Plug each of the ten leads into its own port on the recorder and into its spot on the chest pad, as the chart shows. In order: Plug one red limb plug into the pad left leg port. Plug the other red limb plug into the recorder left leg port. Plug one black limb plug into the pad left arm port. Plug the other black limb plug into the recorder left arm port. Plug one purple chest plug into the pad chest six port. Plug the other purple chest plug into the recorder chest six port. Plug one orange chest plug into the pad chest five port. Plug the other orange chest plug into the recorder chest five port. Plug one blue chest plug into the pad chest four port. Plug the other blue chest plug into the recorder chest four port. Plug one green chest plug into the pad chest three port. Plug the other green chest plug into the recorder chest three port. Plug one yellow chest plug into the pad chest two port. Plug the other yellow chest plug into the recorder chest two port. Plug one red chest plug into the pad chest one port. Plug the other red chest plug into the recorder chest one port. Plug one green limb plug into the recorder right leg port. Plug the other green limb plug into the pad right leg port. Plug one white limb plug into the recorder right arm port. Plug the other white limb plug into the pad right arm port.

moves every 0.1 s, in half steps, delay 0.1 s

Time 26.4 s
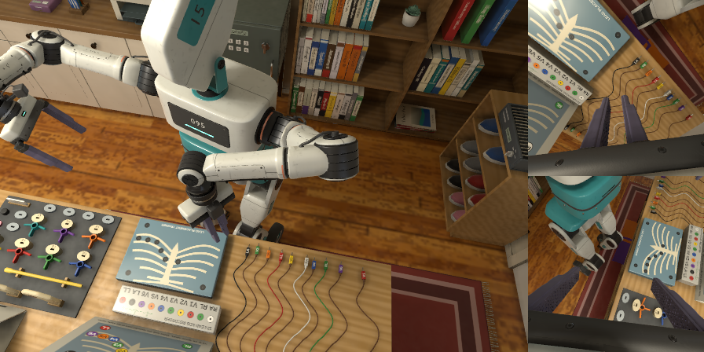C557 R368700402556583498498499400128e340668472 L476718343515597483573500569020e539638353

R476498530499530484500 L536524503496464494500
R476498530497530484500 L536524503496464494500e505514488
R476498530497530484500 L534526503496464494500
R476496530495530484500 L532528502496466494500
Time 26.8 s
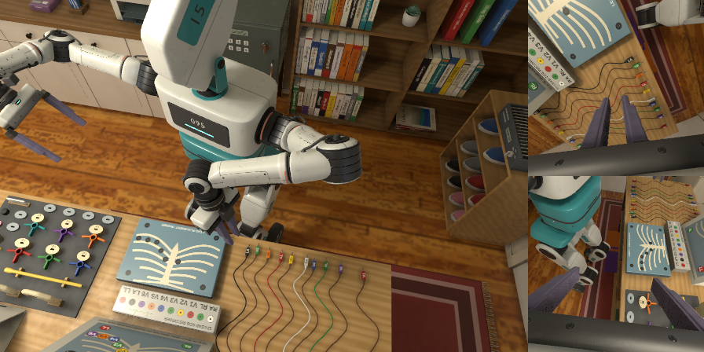C557 R362700409564575482474499403128e341677485 L484723343523596486551500586020e541639353

R474496530495532484500 L532528502496466494500e505516488
R474498528493532483500 L532528504498464494500e509526483
R474498528493530485500 L532528504498464494500e509524485
R472496528493530485500 L532528504498466494500e509524485
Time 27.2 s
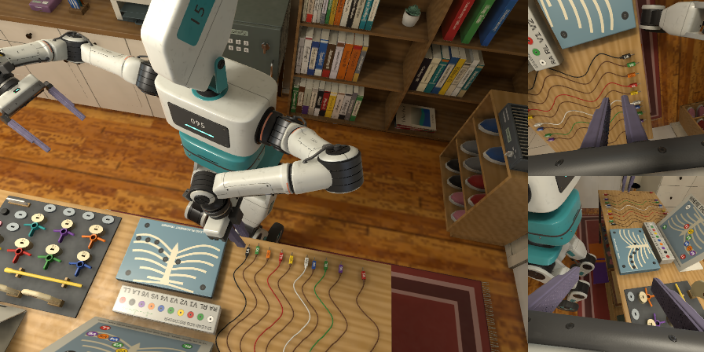C557 R357699415566565463451500413128e344687498 L491729344531595492526500597020e542643350

R472496528491530485500 L532526504498466494500e511530483
R472498528489530487500e531556540 L532528504498464494500e513528487
R470498530489532489500e533558537 L532528504501464492500e513530487
R470496530489530489500e534554533 L532526504501464492500e517534485
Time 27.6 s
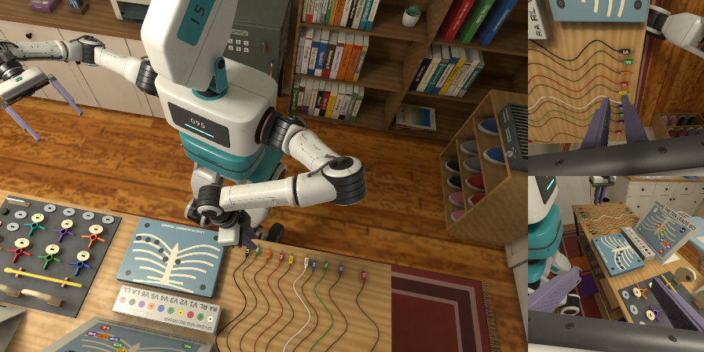C557 R350699422561555443432500426128e350699508 L498735345536593500499500600020e545649347

R472496526489528489500 L530528504500466494500
R476498522491524491500 L530528506500466494500
R483500517494516494500 L530528506500464494500e520530496
R489498509496510496500 L530526506502464494500e527540494
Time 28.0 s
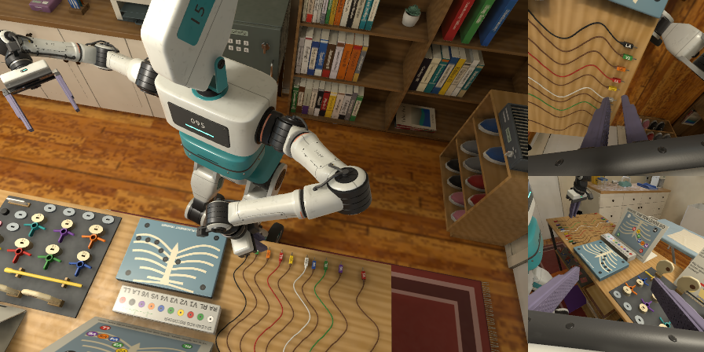C557 R345698427552545428419500442128e358709514 L505742346539591511472500596020e549655344

L528528504502466494500e526538496
L528528504502466494500e526536498
L528528506502464494500e530540500
R500500500 L528526506504464494500e532536504
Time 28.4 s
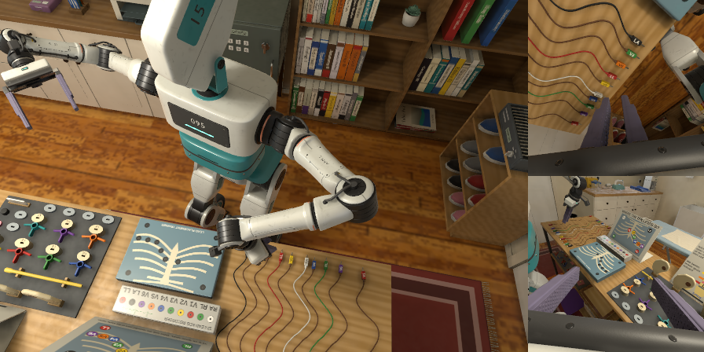C557 R344698428550544426417500444128e359711515 L511748347539589524447500585020e555664344

L528528506504466494500e530536506
L528528506504466494500e537538511
L528528506504466496500e537534515
R500500500 L526528506504464496500e529528514
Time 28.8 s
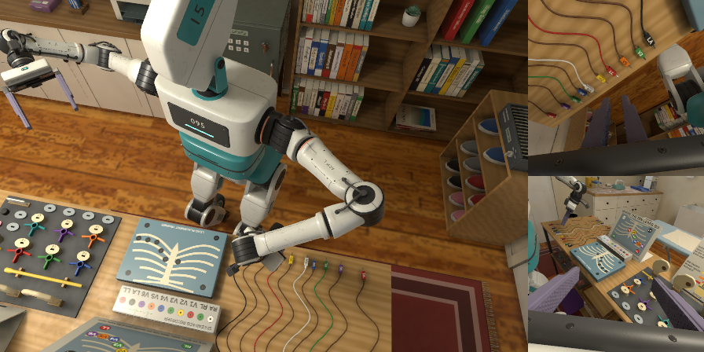C557 R344698428550544426417500444128e359711515 L518754349534586537426499568020e562672345

L520528505504464496500e527528514
L516530505504466496500e523534512
L508534505504466496500e519532509
L502536502504466496500e514526507
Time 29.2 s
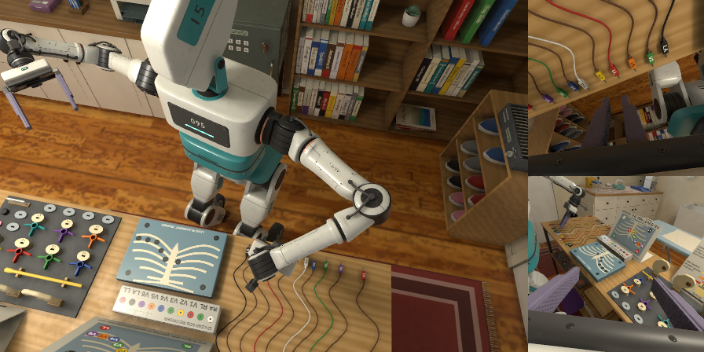C557 R344698428550544426417500444128e359711515 L522760350524584548411500546020e569679348

L498534502504468498500e512524507
L496530502504472498500e512520507
L496522502504480500500e504512502
L498512502502488500500
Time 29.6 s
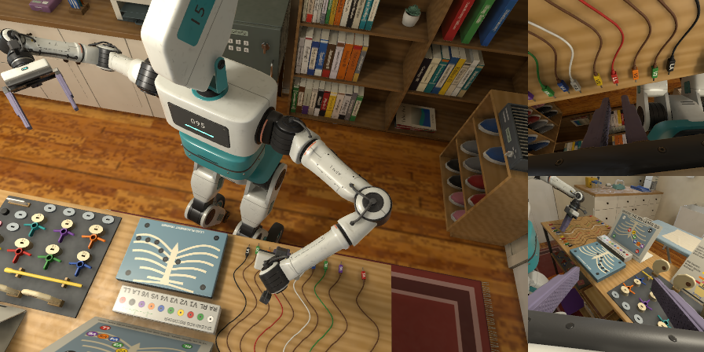C557 R344698428550544426417500444128e359711515 L521767351514582556403500524020e571684350

hold
L500502500
hold
hold
L500510500506500498500
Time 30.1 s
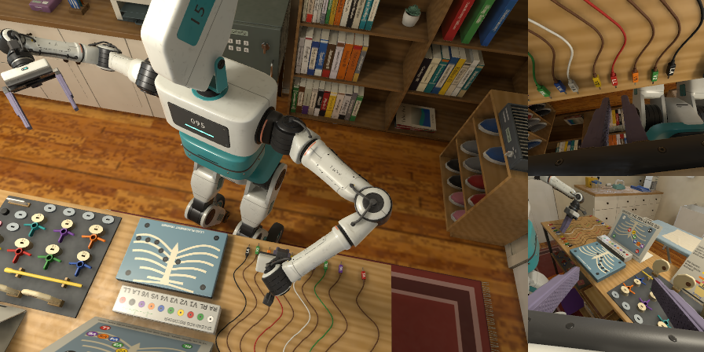C557 R344698428550544426417500444128e359711515 L521769351512581557402500521020e571685350

L498524500512498497500
L498538500518498497500e468522474
Re498502498 L500546500520498498500e462532473
L500544500514498497500
